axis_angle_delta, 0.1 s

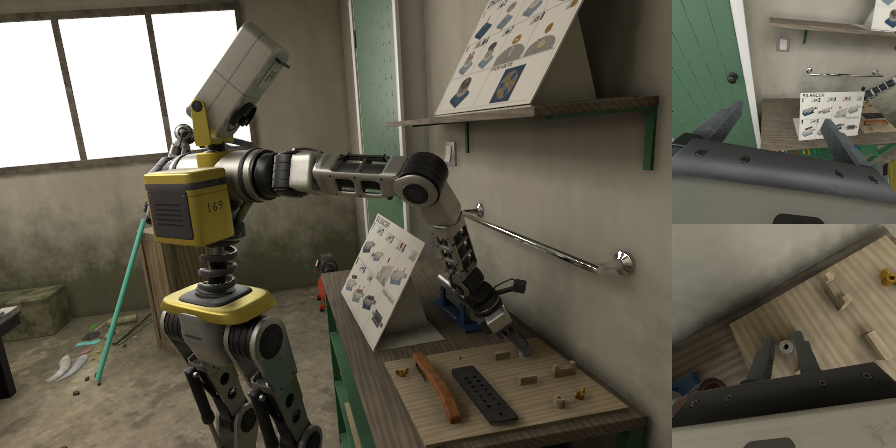R 254 -672 31, 23 -55 -80, -92 -39 0, 29. L 403 257 519, 51 -80 -30, -86 -49 -14, 110. Base. Camera -710 -820 552, 82 53 -21, 53 -84 -9

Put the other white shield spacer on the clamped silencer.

right position: 0.0 0.0 -0.3; rotation: 0.60 0.35 0.72 0.1
base: 0.0 0.0 0.0
